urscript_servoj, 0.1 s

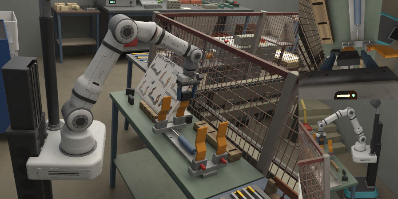R joints -21 22 93 0 65 88, 562 195 1040, 0 0 -100, -92 -39 0, 76. Torso joints 461. Base. Camera 236 -1028 1657, 10 88 -46, 99 -7 9
servoj([-0.3719, 0.3894, 1.6222, -0.0023, 1.1264, 1.5385])
rq_move(80)
set_torso([0.461])
set_base([0.000, 0.000, 0.0000])

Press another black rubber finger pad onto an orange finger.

servoj([-0.3718, 0.3818, 1.6072, -0.0023, 1.1487, 1.5384])
